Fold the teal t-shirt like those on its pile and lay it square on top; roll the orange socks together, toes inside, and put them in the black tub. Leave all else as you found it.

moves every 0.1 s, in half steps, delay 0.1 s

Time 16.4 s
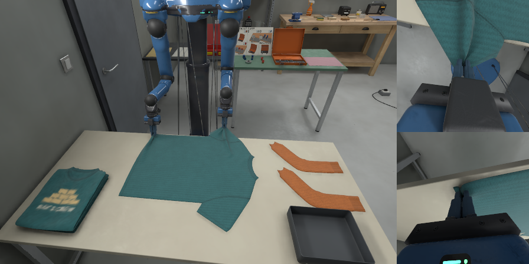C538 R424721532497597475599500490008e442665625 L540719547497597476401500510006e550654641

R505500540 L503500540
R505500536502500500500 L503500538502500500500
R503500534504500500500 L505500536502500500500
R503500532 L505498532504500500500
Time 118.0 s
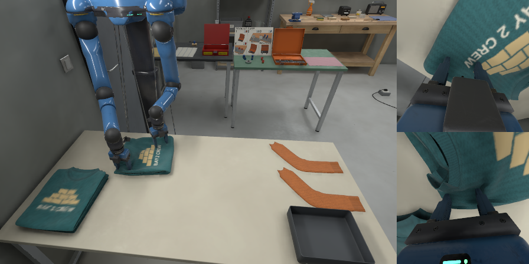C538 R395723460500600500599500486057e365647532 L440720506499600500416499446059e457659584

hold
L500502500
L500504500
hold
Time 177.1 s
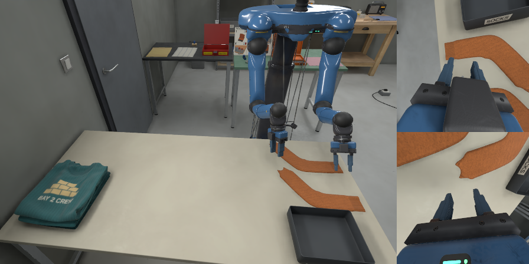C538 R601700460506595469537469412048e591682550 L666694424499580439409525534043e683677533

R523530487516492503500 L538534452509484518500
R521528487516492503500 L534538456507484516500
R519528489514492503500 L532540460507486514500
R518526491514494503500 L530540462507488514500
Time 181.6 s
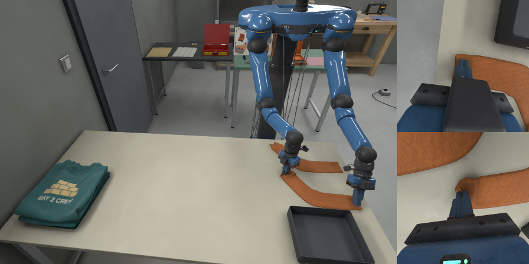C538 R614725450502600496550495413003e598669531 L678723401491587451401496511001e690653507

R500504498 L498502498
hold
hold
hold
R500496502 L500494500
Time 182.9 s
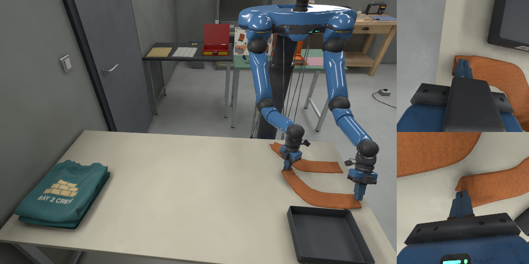C538 R615717451504600493549492413003e598670533 L678714402491587451401495511001e689658511

R500496502
hold
hold
hold
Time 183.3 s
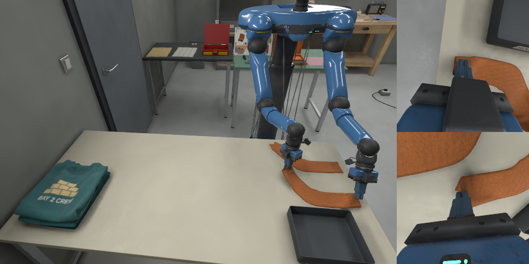C538 R615715451504600493549492413003e598671533 L678713403491587451401495511001e689658511

R498488502498500498500 L498486504
R494476506496500496500 L498472508
R493468510494500496500 L497464512
R491462514492500496500 L495458516
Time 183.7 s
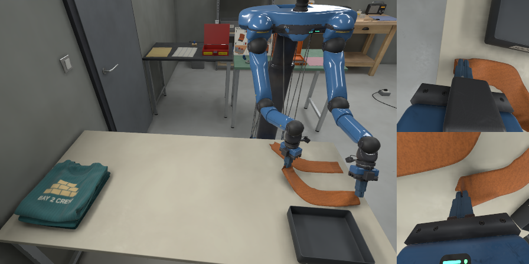C538 R614712452505599490549489413003e597672534 L678709404491587451401495511001e689659512

R487458519492500494500 L491456522500502500500
R485458523492500494500 L491456526
R483460527490500495500 L490460533
R482462531490498493500 L486464537
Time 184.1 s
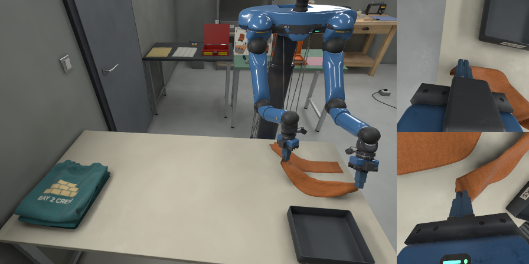C538 R611703457509598483548481414003e595675539 L676700409490586451401495512001e689663515

R476466537490498493500 L482468545
R474470541490500495500 L477470553
R472476547492500494500 L477478557
R475482553494500494500 L483488557
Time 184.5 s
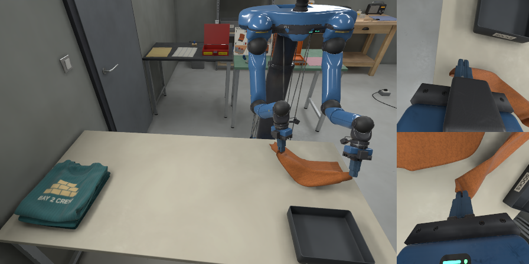C538 R606696465514596475547472417003e592680546 L672693419490586451401495511001e687669522

R481492555494500496500 L489500555
R489502553496500498500 L494508550
R494512548 L500516544
R498520544 L502520538
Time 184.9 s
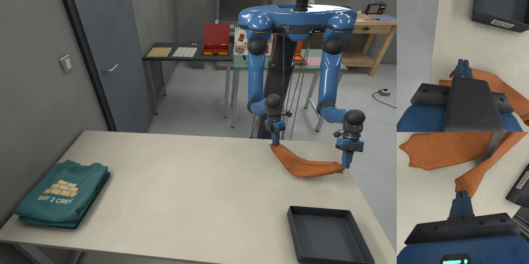C538 R602695477516594471547467418003e589685557 L670693431490586451401495511001e687675530

R500524540 L502522532
R502522532 L501518526
R501512518 L501510514
L500504504
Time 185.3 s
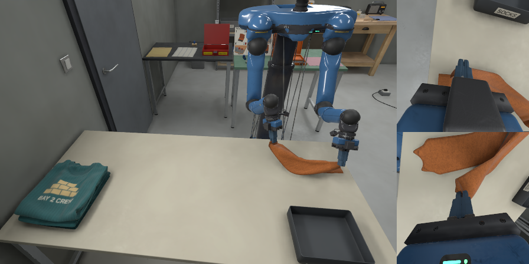C538 R602699485516595472547467418003e589688567 L670697437490586451401495511001e688680538

R500500500
hold
hold
hold
hold
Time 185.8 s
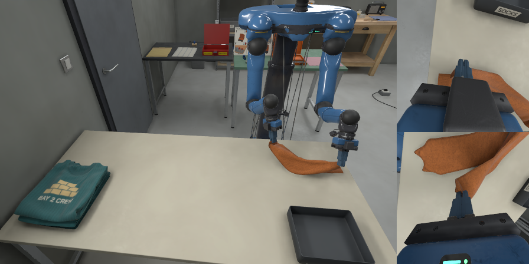C538 R602699485516595472547467418003e589689567 L670698437490587451401495511001e688680538

R504494508498500500500 L504494508500500498500
R511488515496500498500 L511490515
R515486521496500498500 L515490523
R519488525496500498500 L517492527
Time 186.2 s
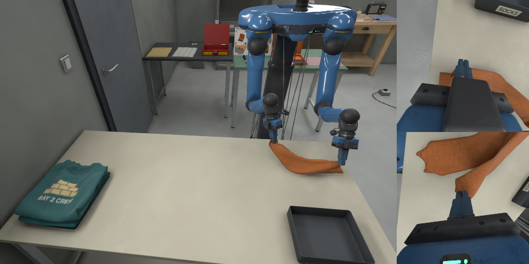C538 R603698486517594471546466418003e589689569 L671697439491587451401496512001e688681539

R519494529496500498500 L519494529
R519498529 L520498531
R522510531 L520508533
R522522531504500502500 L520518533
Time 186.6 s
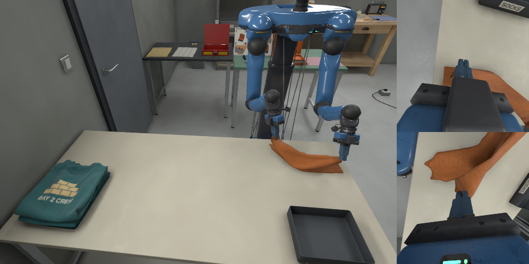C538 R608697492518593468546464419003e589690575 L675696445491587451401496511001e690683544

R521530529506500502500 L522528533
R517534525506500504500 L520532531
R513536521506500504500 L515534527
R511534517508500504500 L513532523
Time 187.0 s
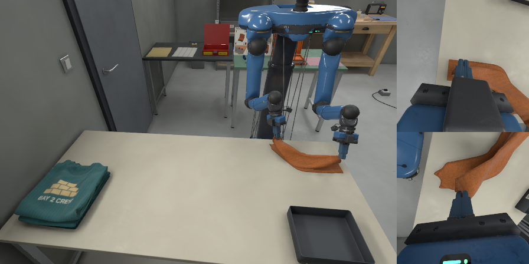C538 R612703499516595471547467418003e589691581 L680701453491587451401496511001e692687552

R509530514508500504500 L513530519
R506526510506500504500 L511528515
R504524508504500504500 L507524514
R502518506504500502500 L504518510
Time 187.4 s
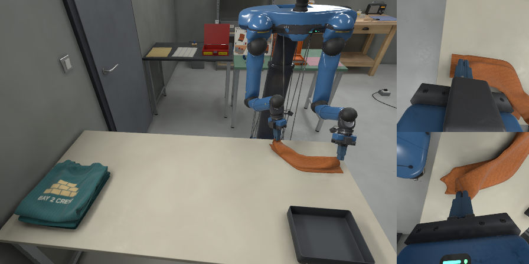C538 R614710502513596477547473416003e589691583 L682708457491587451401496511001e693689559

R502510504 L502508506
hold
L500500500
hold
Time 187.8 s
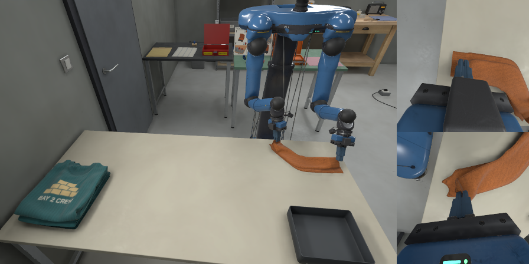C538 R615713502512597479548475416003e589691584 L683710458491587451401496511001e693689561

hold
R500506502502500502500 L500506498
R500514504504500504500 L502514498
R500520504506500504500 L502522496
R500524504506500504500 L502526496
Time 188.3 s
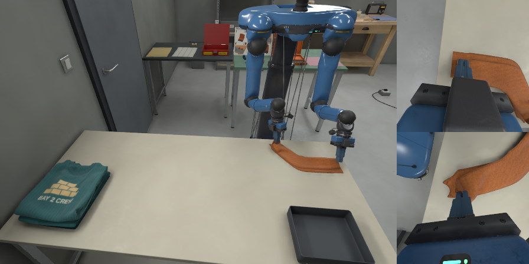C538 R615715503511598481548478415003e589691584 L683713458491587451401496511001e694689561

R500528506508500504500 L502526496
R502528508508500506500 L504526496
R502522506506500504500 L502522496
R500516504504500502500 L502518498
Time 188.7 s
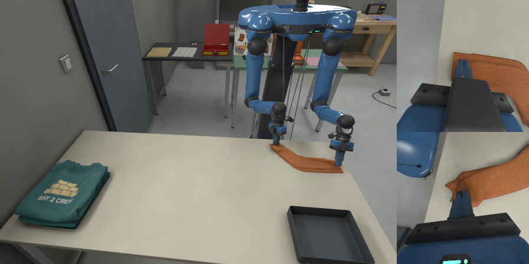C538 R615721504507599486549485414003e589691584 L684719457491587451401496512001e694689562

R500508502
L500502500
hold
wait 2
R498500504500498502510 L502498500500500502510
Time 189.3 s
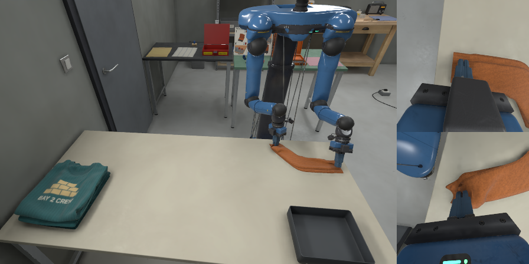C538 R615722504507599488549486414003e589691584 L684720456491587451401496511001e694690563

R496500508502498502520 L504498500500498502518
R496498510 L504498500
R494498508500500500531 L504500500500500500528
R494498508 L504500500
